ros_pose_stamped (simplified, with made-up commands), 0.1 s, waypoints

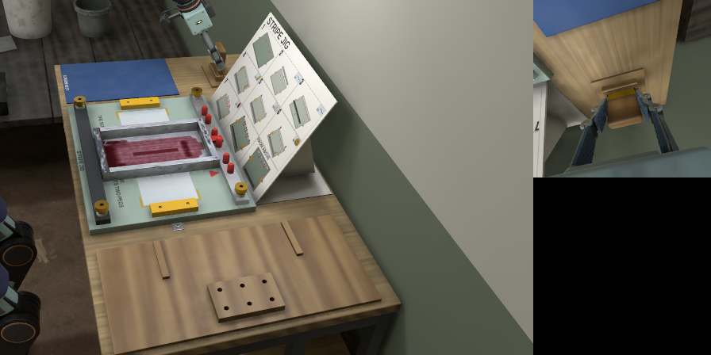R 714 330 63, 46 0 -89, -1 100 -1, 59. Base. Camera 251 -1200 943, 31 71 -63, 94 -31 12
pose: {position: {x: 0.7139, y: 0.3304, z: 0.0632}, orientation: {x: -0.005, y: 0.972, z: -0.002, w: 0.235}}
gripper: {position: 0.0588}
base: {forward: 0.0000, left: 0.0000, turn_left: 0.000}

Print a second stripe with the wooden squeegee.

pose: {position: {x: 0.7139, y: 0.3302, z: 0.0595}, orientation: {x: -0.003, y: 0.972, z: -0.002, w: 0.234}}
gripper: {position: 0.0490}
base: {forward: -0.0004, left: -0.0002, turn_left: -0.001}
